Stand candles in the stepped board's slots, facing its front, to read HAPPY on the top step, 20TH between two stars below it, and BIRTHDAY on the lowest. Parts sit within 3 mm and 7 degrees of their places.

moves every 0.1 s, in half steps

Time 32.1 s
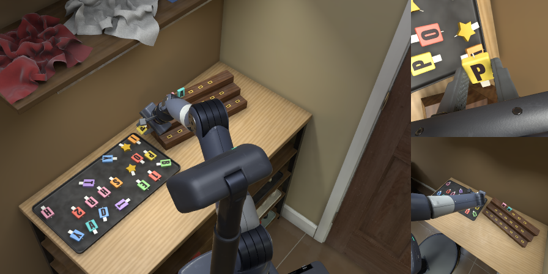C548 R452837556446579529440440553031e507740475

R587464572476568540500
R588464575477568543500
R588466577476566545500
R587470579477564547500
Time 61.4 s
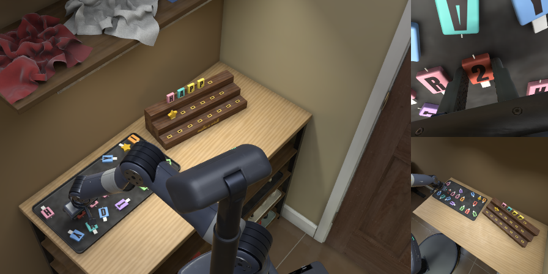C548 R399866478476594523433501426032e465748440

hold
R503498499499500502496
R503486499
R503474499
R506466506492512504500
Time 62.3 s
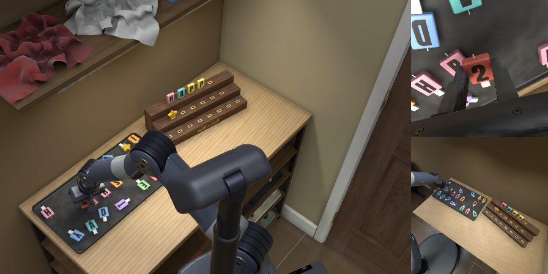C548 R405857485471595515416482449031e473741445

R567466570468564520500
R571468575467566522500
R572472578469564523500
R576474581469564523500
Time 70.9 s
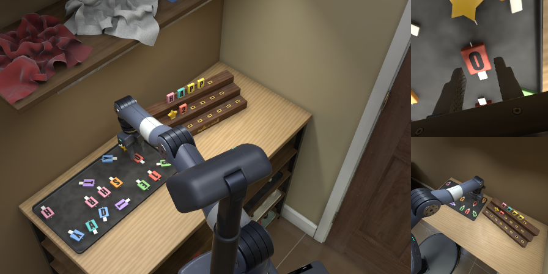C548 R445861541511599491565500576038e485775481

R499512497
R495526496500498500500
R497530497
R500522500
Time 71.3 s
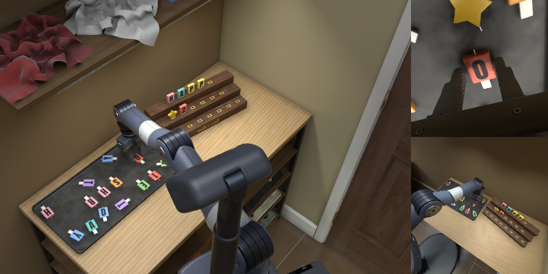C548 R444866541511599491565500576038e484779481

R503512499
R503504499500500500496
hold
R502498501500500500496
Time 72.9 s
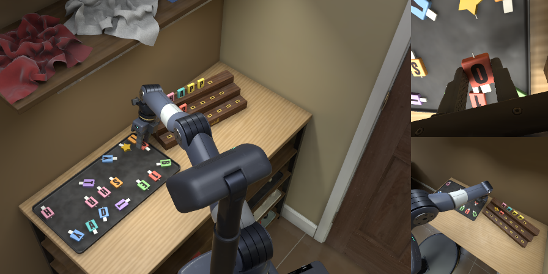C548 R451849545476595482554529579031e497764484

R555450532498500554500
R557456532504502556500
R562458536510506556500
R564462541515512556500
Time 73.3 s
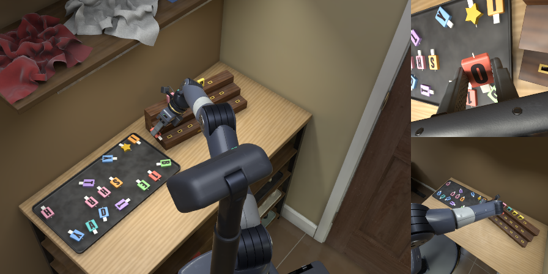C548 R464840553439578488541544580031e515755487

R565466544520516553500
R567468546525522549500
R567472551533528545500
R568476555537532540500
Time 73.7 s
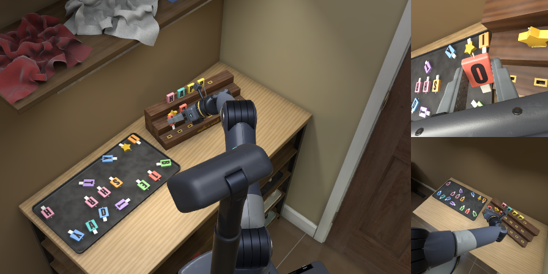C548 R479834564416552515541541582031e530751487

R570480560539536533500
R573482565542542525500
R568490572545546516500
R560498576547548506500
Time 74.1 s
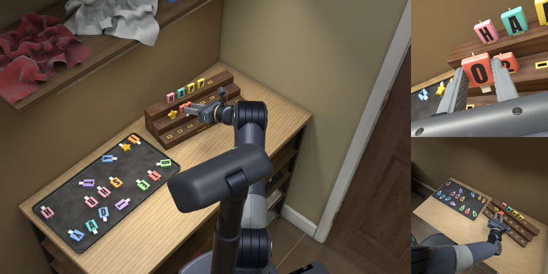C548 R494831578421528555561523576031e538752488

R546510575541544497500
R528518571534538493500
R508524558526528492500
R494524542517518493500
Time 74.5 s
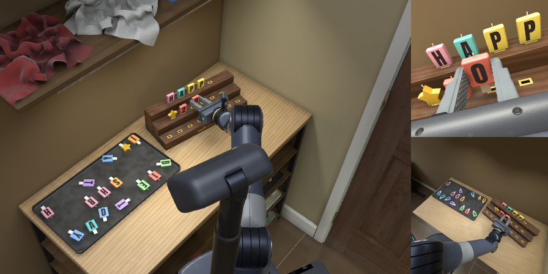C548 R500836592439517577579503562031e536760492

R489516526510510497500
R490506511504504499500
R495500502503502499500
hold
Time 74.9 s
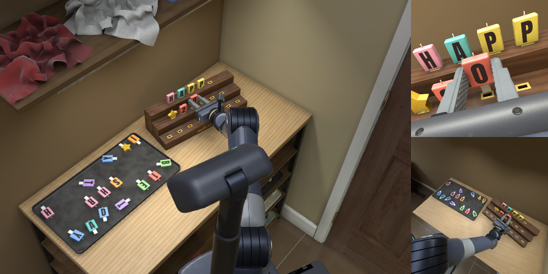C548 R499838595442515580581500559031e534764494

hold
R499498497
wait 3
R499498497
hold
hold
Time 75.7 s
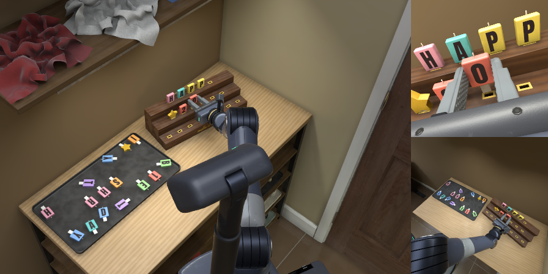C548 R498838595442515580581500559031e533764494

hold
R500502500
R500506500498500499500
R500508500
R500508500
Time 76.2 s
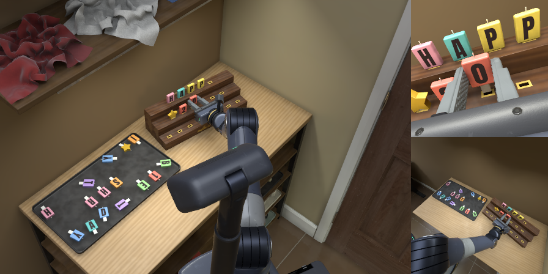C548 R498839595442516580581500559031e533765494

R501510498
R501508498
R501504498
R501502498
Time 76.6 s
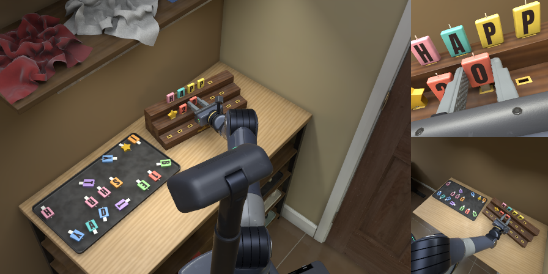C548 R498841596442516580581500559031e533767494

hold
hold
R501506498
R501514498
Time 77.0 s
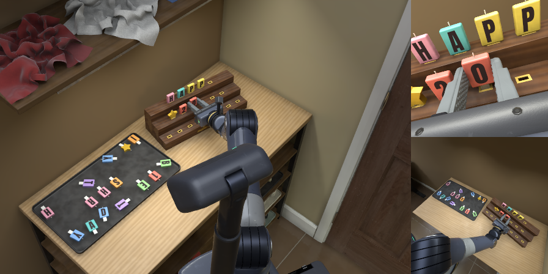C548 R498843596442516580581500559031e533767495

R501514498
R501506498500500500510
R501502498500500500506
R503498497
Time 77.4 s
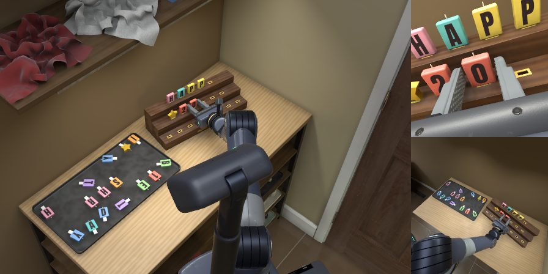C548 R498845595442516579581500559037e533769495

R508490490
R513480481501498498500
R508478471505492485500
R496480463512482472500
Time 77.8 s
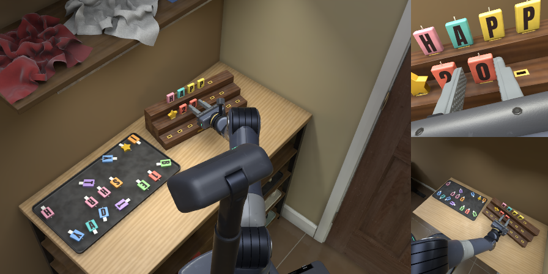C548 R499841591440519577578493562037e535764494

R475480449516470459500
R455482436521462450500
R435486425527452446500
R422490420532444445500
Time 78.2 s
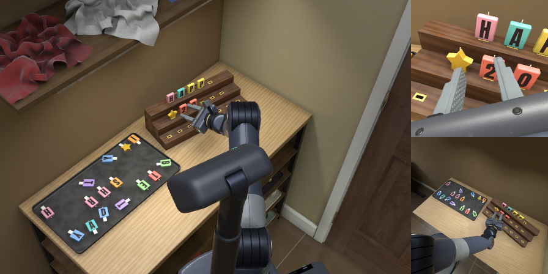C548 R488838577427532561546456578037e533754489

R416494420535442447500
R410496418537438449500
R410500418538436452500
R411502421541434455500
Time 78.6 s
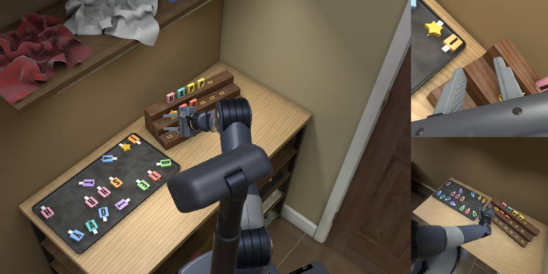C548 R469838560420548536488428569037e525747484

R410502424542434459500
R411504427542434464500
R415506428543432466500
R415510428543432468500
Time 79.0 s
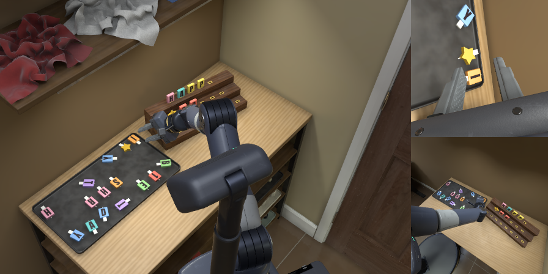C548 R449839545423563513441423524037e514743480

R417510433544432471500
R417512433545432473500
R419514434545432475500
R420516436544430477500
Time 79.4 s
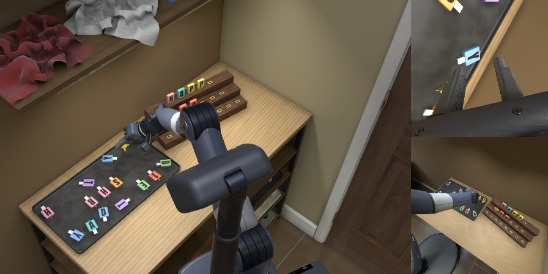C548 R431842531435576499429439465037e501744474

R420520438544428477500
R424522440543430479500
R425526440545428480500
R430532444544430482500
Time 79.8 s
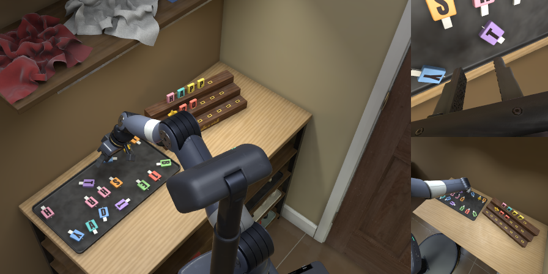C548 R413848518450587495456470416037e488747469

R438536453540436482500
R450538461534444482500
R467538474526454486500
R481536483520464490500
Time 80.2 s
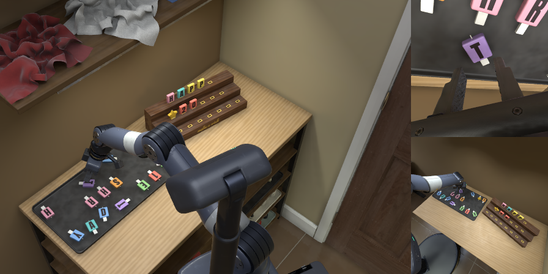C548 R403857511463593498491495401037e477754464

R493526491513478492500
R498514495508488496500
R501506498
R503502499
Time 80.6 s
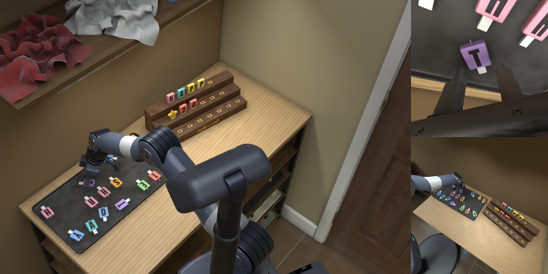C548 R402861510466594500500500400037e474757463

hold
hold
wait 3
R504496499
hold
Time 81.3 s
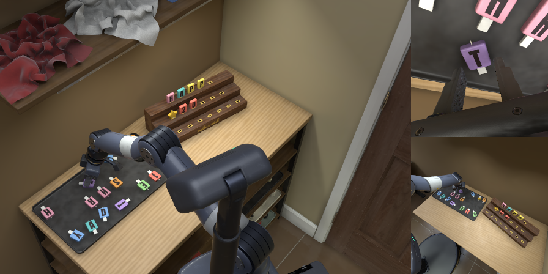C548 R402860510466594500500500400037e474757463

hold
R502498501501500498500
hold
R503506499
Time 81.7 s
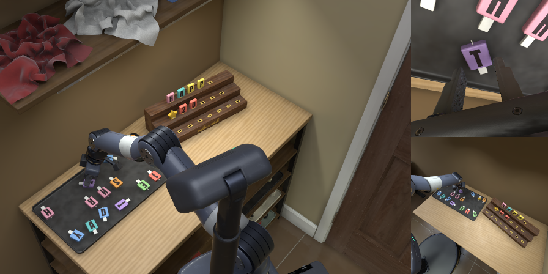C548 R402861510466594500500500400037e474758463

R504518499
R504524501
R504522501
R503518499
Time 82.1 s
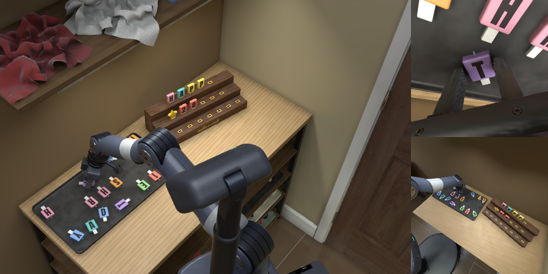C548 R403866511467594500500500400037e473760464

R503508499
R502502501500500500496
R502498501
R503498499500500500496
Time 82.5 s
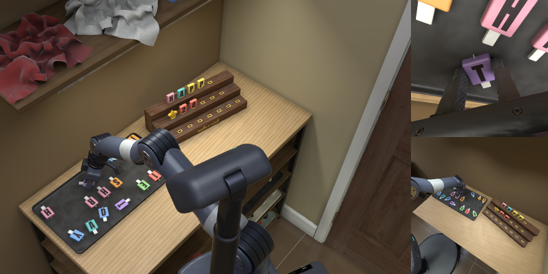C548 R403867511467594500500500400032e473761464

hold
R501498498499500502496
hold
R503492499
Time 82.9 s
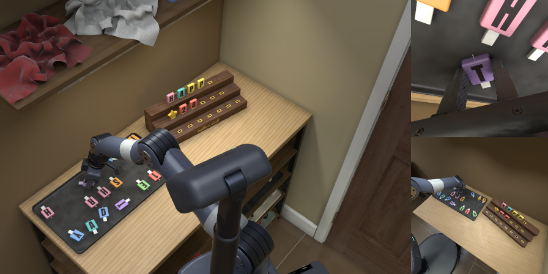C548 R403867511466594500499499400031e473761464

R503478499
R506468502497508501500
R513464506490522505500
R526464515482538511500
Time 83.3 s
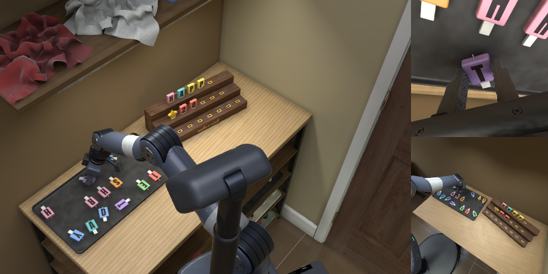C548 R404860511464593499488494401031e475757464

R543462528475552512500
R559460537468562512500
R571460546466570514500
R579462553465574515500
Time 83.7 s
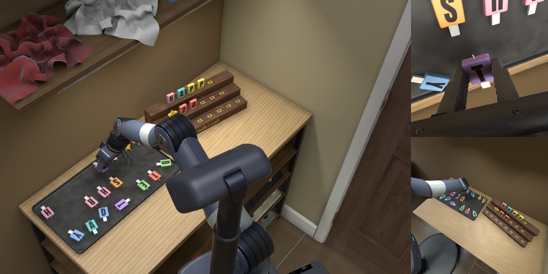C548 R417852520453588498445469422031e485750468

R584464557465574515500
R586468557464572517500
R586470557464572517500
R587470560464572519500
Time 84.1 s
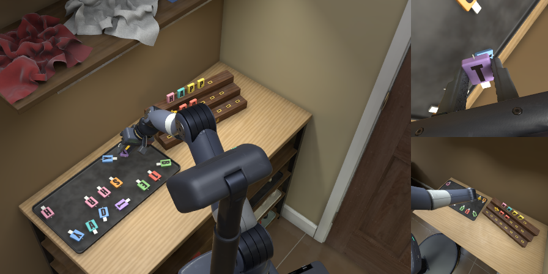C548 R436845533442582504421446472031e499743473

R587472562466570520500
R590474565468570520500
R590476565467572522500
R590476565466570526500
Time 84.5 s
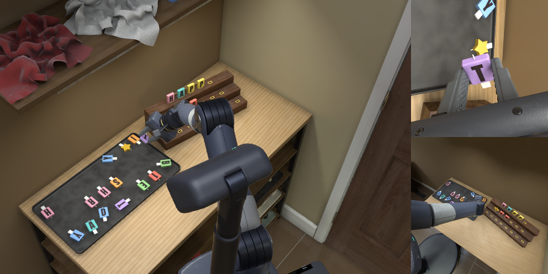C548 R455840547435574518432433530031e511740476

R591476567467570529500
R591478567469568529500
R590480569470568532500
R592482572471566534500
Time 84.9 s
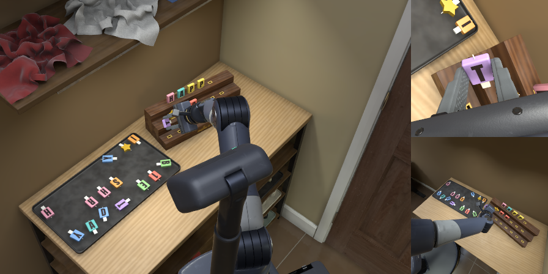C548 R475836562432564536476435572031e523740479

R589482573470564536500
R588484577471564541500
R587488579472564543500
R586490581475562547500
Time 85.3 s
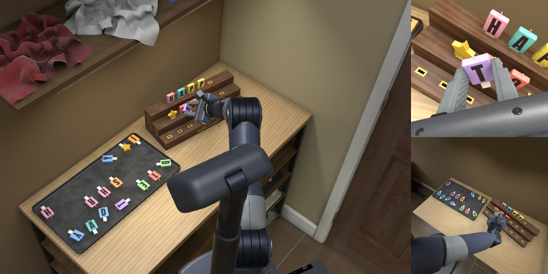C548 R494833579436553555533453582031e532744483

R583494584476560551500
R569500581478554552500
R552508575481546548500
R532512562486534542500
